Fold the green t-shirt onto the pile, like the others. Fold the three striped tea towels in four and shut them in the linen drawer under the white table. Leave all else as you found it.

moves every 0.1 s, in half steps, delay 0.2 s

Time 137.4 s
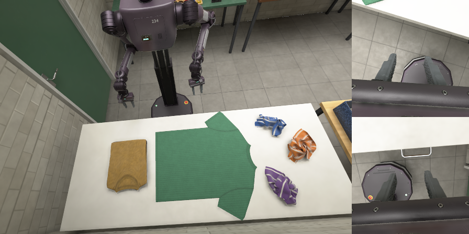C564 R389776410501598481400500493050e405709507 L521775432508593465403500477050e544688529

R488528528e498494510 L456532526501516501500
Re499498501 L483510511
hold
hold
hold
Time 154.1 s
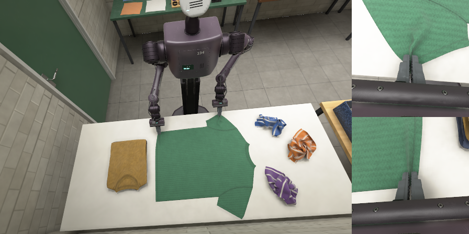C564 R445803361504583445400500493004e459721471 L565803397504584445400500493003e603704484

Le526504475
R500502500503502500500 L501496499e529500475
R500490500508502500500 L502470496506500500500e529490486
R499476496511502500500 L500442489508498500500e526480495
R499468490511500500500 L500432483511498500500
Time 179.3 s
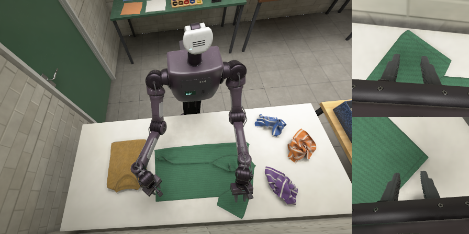C564 R449782258507597478438488423036e454742351 L573781244504582443400500493038e580746365

R499510493503468509500 L500510477496500498500
R499510493503468509496 L499510479494500500500
R499510493504468507500 L502510479
R499510493504468507500 L499510479497500500500
R497510491503468509500 L499510479494500500500
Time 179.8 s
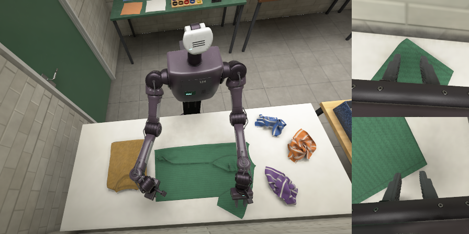C564 R448786255505599485470488406032e447737345 L573785236504579439400500493035e580743361

R496508493503468509500 L500510480494500500497
R497508494504468507500 L502508479
R499512493505470509497 L502512479496500498500
R502532493508480506500 L502532482
R502552493513494502500 L502554484
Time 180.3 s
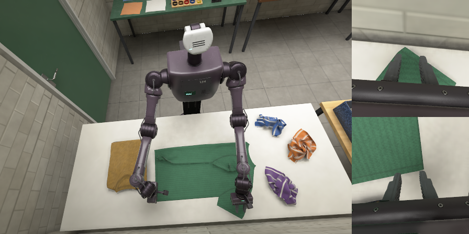C564 R447790252502600491501491400032e443729340 L573788229504577437400500493032e579739355

R500556494513500502500e529448464 L500556486
R501534499e524468479 L500532494
Re511488492
L501494510
R501494510500500500500
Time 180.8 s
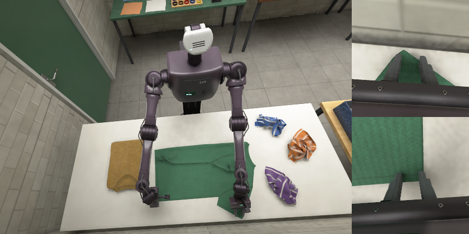C564 R447802249500600500507500400029e446718333 L573800224505577436400500493032e574729347

hold
hold
hold
hold
hold
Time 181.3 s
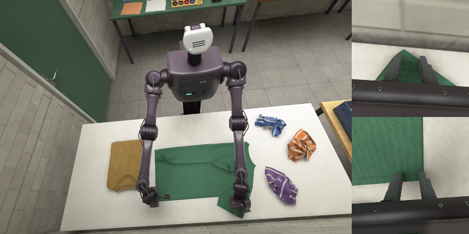C564 R447802249500600500507500400029e446718332 L574800225505577436400500493032e575729347

L501496507
hold
R503496509
R503494511
hold
hold
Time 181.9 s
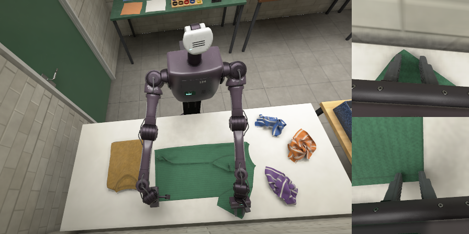C564 R447802249500600500507500400029e446718333 L574800224505577436400500493032e574729347

hold
R503502506 L501502507
R503508506500502500500 L503508509
R503510506e510498499 L501510510499500501500
R503508506 L501508510
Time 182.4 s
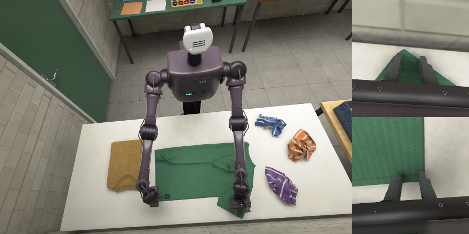C564 R447802250500600500507500400029e446718333 L574801225505577436400500493032e574729346

R503504509 L500502508
hold
hold
hold
R501498507 L500498508
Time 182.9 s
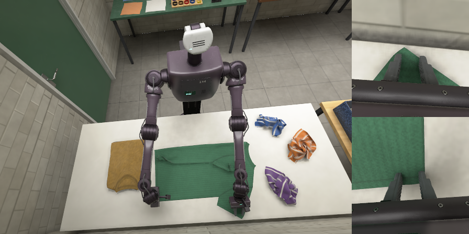C564 R447804249500600500506500400029e448718333 L574803225504576435400500493032e574727345

R501500507 L500500508
R501502507499500499500
L501502510
hold
R500504508
hold
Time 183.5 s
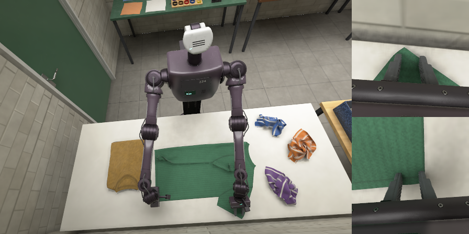C564 R447804249500600500506500400029e448718332 L574803225504576435400500493032e573726345

L500504508
hold
hold
R501504507500500500495 L501502510503500500493
hold
R500506508500500500494
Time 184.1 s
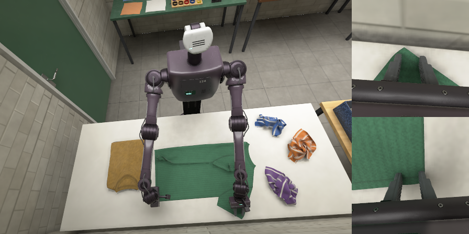C564 R447804249500600500506500400029e448718332 L574803224504576435400500493032e573724343

R500504508 L500504511500500500504
R500504508500500500490
hold
R501504507500500500504 L503504511503500500496
hold
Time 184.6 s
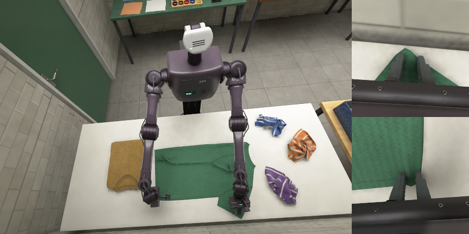C564 R447804249500600500507500400016e448718332 L574803224504576435400500493025e573725344

L501504510501500501494
hold
hold
R500502508
R500502508500502500494 L503504511501500499495
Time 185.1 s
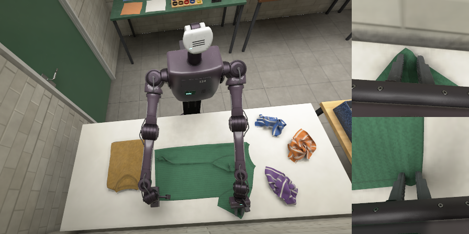C564 R447805249500600500507500400020e448717332 L574803224504576435400499493020e573724343

R500504508
R501504510500500500500
hold
hold
hold
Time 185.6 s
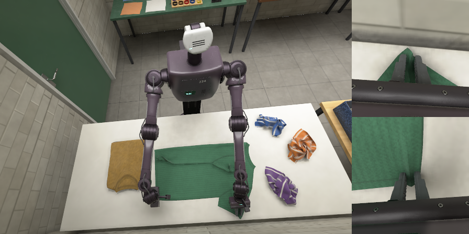C564 R447804249500600500506500400014e448718332 L573803224504576435400500494015e572724343

R501506507500500500496 L503504511501500501495
hold
L503504511503500500495
hold
L503506511501498499504
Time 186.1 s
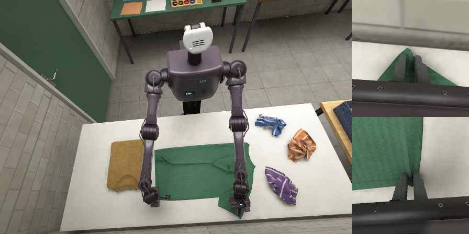C564 R447804249500600500506500400010e448717332 L574803224503576435400499494015e573724343

L503506511501498499510
R501506510500500500497 L503506511503500500497
hold
hold
L501504513
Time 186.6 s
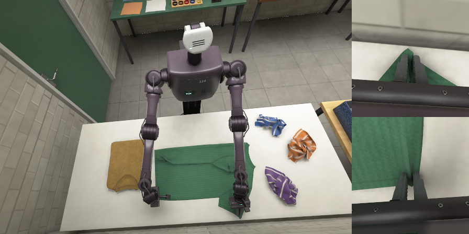C564 R447804249500600500506500400010e448718332 L574803224504576435400500493009e572722342

hold
L503506511500500500504
L503506511500500500495
L503506511503500500500
L503506511
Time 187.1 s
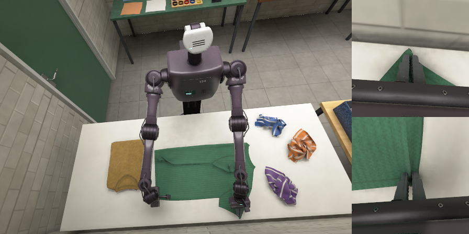C564 R447804249500600500506500400006e448718332 L573803224504576435400500494004e572723343

R501506507
hold
hold
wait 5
R500504508
hold
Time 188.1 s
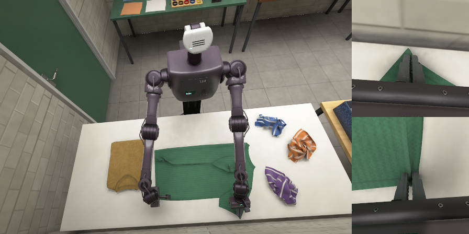C564 R447804249500600500506500400006e448718332 L574803224504576435400500494003e572720341

hold
R501506507
hold
hold
hold
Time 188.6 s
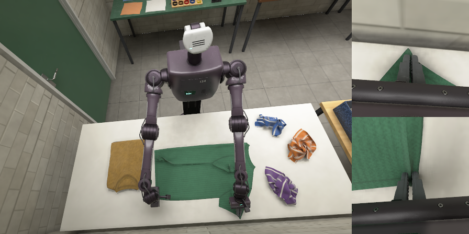C564 R447804249500600500506500400006e448718332 L574803224504576435400500494003e572720341

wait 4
L501508513
R500504508
hold
R500506508 L501506513
hold
hold
hold
R500508508
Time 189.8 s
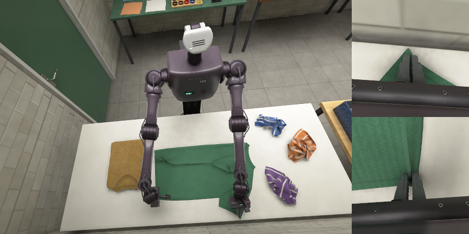C564 R447804249500600499506499400006e448718332 L574803224504576435400500494003e571720341

L503504514
hold
R500506508 L503506511
hold
hold
hold
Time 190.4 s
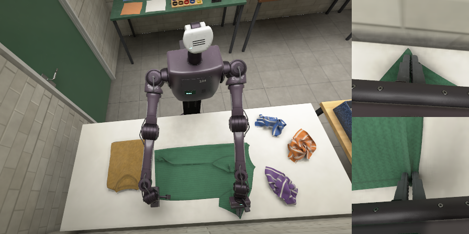C564 R447804249500600500506500400006e448717332 L574803224504576435400500494003e571720341

hold
R500504508
hold
R500506508 L501504513
hold
hold
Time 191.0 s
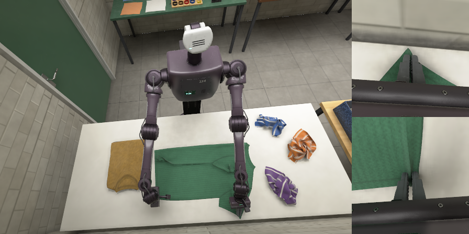C564 R447804249500600499506499400006e448717332 L574803224504576435400500494003e572720341

hold
R500504508
L500506511
hold
L501506513
hold
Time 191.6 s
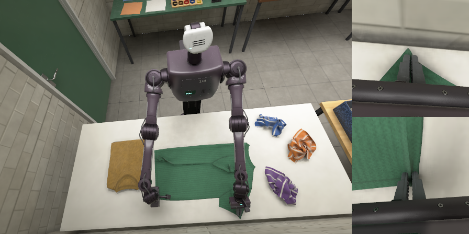C564 R447804249500600500506500400006e448717332 L574803224504576435400500494003e571720341

hold
L501504513
hold
hold
L501506513
hold
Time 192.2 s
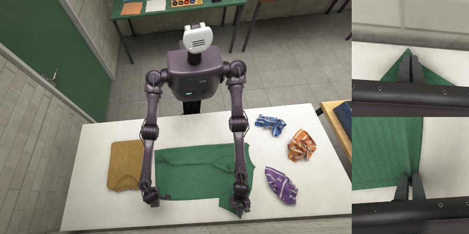C564 R447804249500600500506500400006e448717332 L574803224504576435400500494003e572722342

hold
hold
Le499498499
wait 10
R501498504
hold
hold
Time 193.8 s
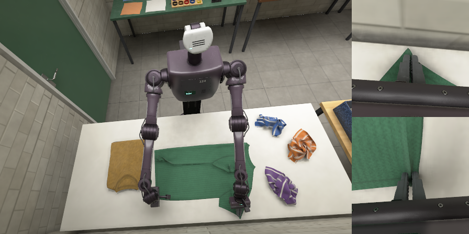C564 R447804249500600500506500400006e448718332 L574803224504576435400500494003e572722342

hold
R501496507
hold
R500498506
hold
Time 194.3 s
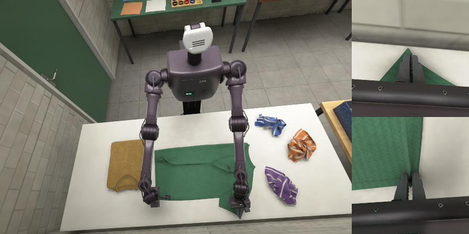C564 R447804249500600500506500400006e448717332 L574803224504576435400500494003e572722342

hold
hold
R503498506500500500506
hold
hold
hold
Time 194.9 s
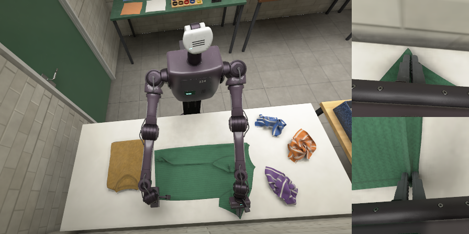C564 R447804249500600500506500400006e448717332 L574803224504576435400500494003e572722342

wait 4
R501498507500500500494
R501498507500500500494
R501498507500500500494
hold
hold
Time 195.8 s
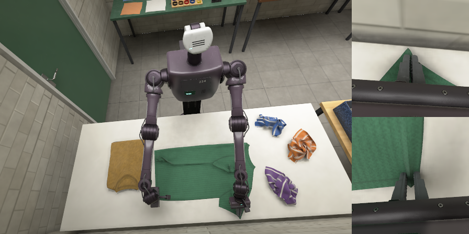C564 R447804249500600500506500400012e448717332 L574803224504576435400500494003e572722342

hold
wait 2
R500496506500500500490
hold
R503498506
R503498506
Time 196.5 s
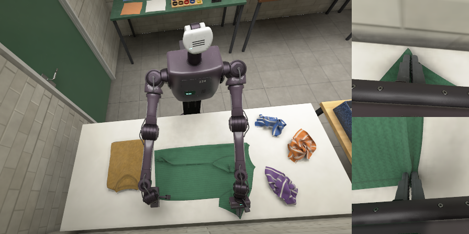C564 R447804249500600500506500400004e448717332 L574803224504576435400500494003e572722342

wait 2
R501494507497500500500 L504492513
R501490510494500500500 L502476517
R501486513494500500500 L500462517
R500484514496500498500e490510507 L500456517
R500480517494500500500e488514511 L500446523
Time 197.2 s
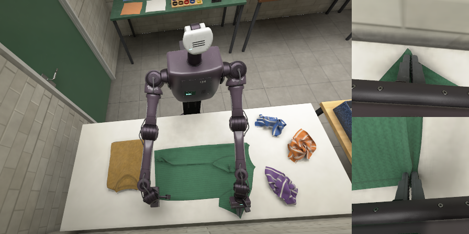C564 R447804249500600498506498400004e446720334 L574801225504577436400500494003e575730347

R500474517492500500500 L499436531
R501470521490500498500 L498430544499498499500
R501470524490500498500 L499432557
R501474527490500498500 L497440566499500501500
R501476530490500498500 L497446572
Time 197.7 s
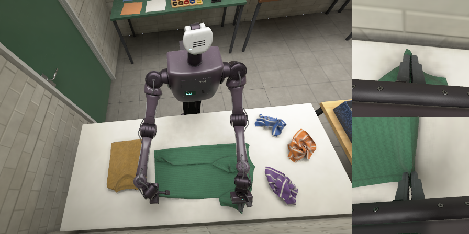C564 R447798252500600491506491401004e442729341 L573786232505576436400500493003e580741359

R501480533490500498500 L497456578
R499484534490500498500 L495462585
R498486535492500500500 L495472590499500499500
R499488537492500500500e513536540 L495482593
R499492537489500500500e520540547 L495494596
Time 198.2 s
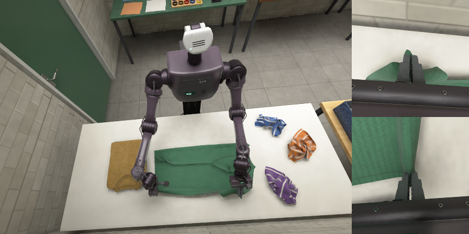C564 R447792260501598481506480402004e441740351 L572772253504576435400500493003e582752376

R499496537489500500500e515536550 L495502596499500501500
R499500537489498500500e509530550 L495512593
R498506535490500498500e496526551 L495522590
R498510532490500498500e482520551 L495532585500498500500
R498512530489500500500e471514550 L496540579e564478572
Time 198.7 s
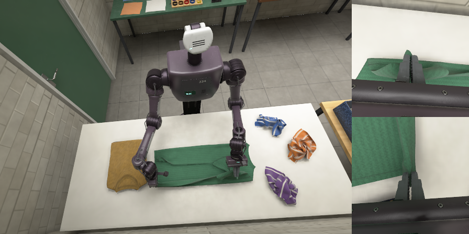C564 R446791270502596471506471405004e445750365 L570770280504575434400500494003e586758400

R498516527489500500500e464512552 L494550572e567472564
R498518524489500500500 L496556562497500500500e560468554
R500520520489500500500 L497560552e549470539
R500522517489500500500 L498564544e536476526
R500516511 L498548527e518486513
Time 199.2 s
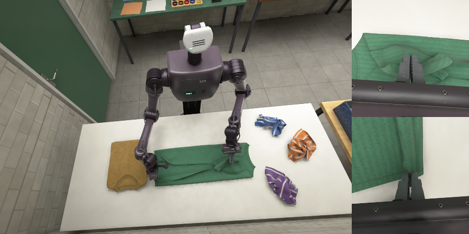C564 R445795277502592462506462408004e438755380 L569782300505574433400500493003e602752420

R498506504496500498500 L500518511e506496503
hold
hold
hold
hold
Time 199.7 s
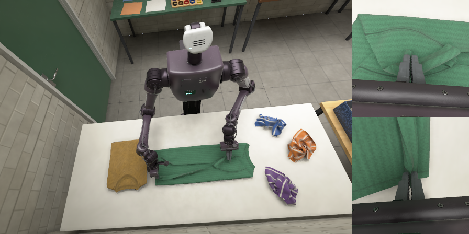C564 R445799279503590457505456410004e432754387 L569792307505574433400500493003e607748424

L499500501
R500500497
R499500496 L500500500
hold
hold
hold
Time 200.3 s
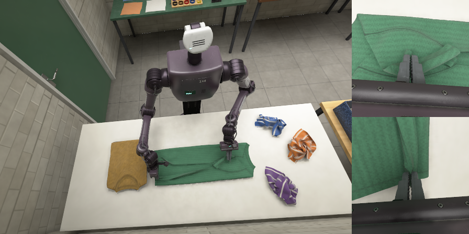C564 R445799279503590457505456410004e432754386 L568792306505574433400500493003e607748424

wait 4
R501508504496500501500 L499518501
R501514504493498501532 L497534503500502500534
R500510506494498500500 L497522503
L500506503
hold
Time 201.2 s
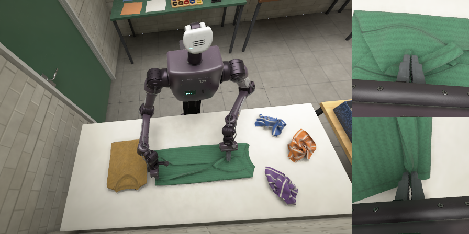C564 R445801279503589455506454411004e430754388 L568796306504574433400500493003e607748423

hold
hold
hold
R500500500e527510505
Re554520510
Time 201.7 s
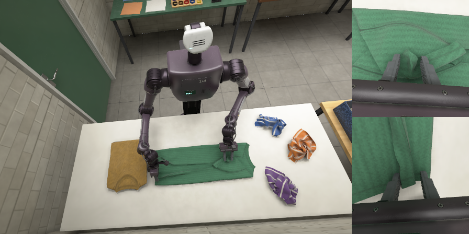C564 R445801279503588453506453412036e429754389 L568797306504574433400500494037e607748423

Re558520511
Re555518508
Re554514507
Re551510507
R501482510499504499500e551508507 L500482506504500502500
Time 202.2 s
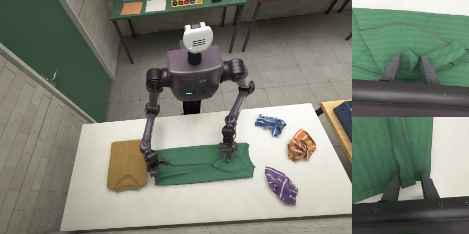C564 R445801279503589454506453412036e441758391 L568797306504574433400500494037e607748423

R504444521499512493500e558506508 L500448511511500500500
R511426537502520490500e561502511 L501432513514500500500
R526442553504524490500e550502527 L506450506513500502500
R537460562507524490500 L510470499510500502500
R541466563507524490500 L509478495508500500500
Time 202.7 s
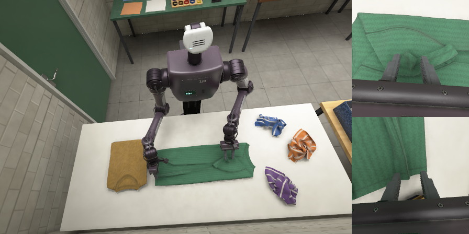C564 R447792283503588454497454411036e458760394 L568788308504578438400500494037e603750425

R544466563509526489500 L507476493508500500500
R542466565509526489500 L509476495508500500500
R542466565507524490500 L510476496508500500500
R544466566509524489500e492494544 L509476495508500500500
R544466566509524489500e488494539 L507476496510498499500
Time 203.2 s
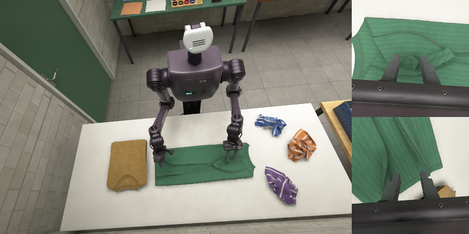C564 R458782301502591459471461412036e465759407 L571781306503584445400499494037e583757422

R544466563509524489500e488494534 L507476496510498499500
R536472552506520492500e490494524 L507482496507500502500
R516486526504510496500e496496510
Re501500499
R501500501
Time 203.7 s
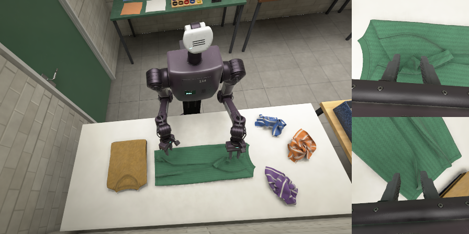C564 R469773317502594465449471419036e462758418 L573775305503588452400500494037e568760413

L500498503
L500498503
hold
R500500500e494486503 Le511488500
Re489474508 L499500501e520476506
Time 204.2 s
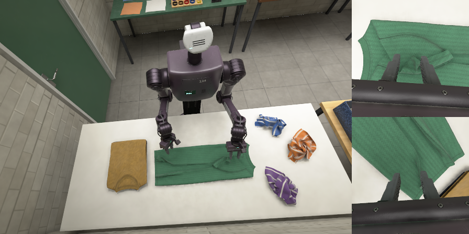C564 R470773318502594466448472419036e462757418 L573775305503588453400499493037e568760413

Re486470511 Le525470509
Re483468511 Le527468510
Re480462511 L500500503e529464511
Re477460511 Le532460511
Re476458509 Le531458509
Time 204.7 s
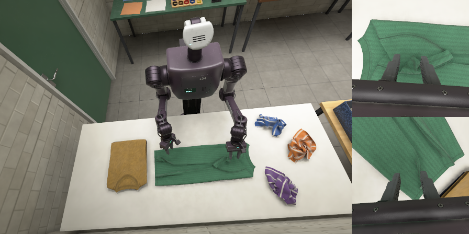C564 R470773318502594466448472419036e459751420 L573775305503588453400500493037e573753415

Re476458507 L500500503500500500500e530456508
Re474458505 Le530456508
Re473458504 L499498501e528456503
Re476462501 L499498501e524460502
Re480468500 Le518466502
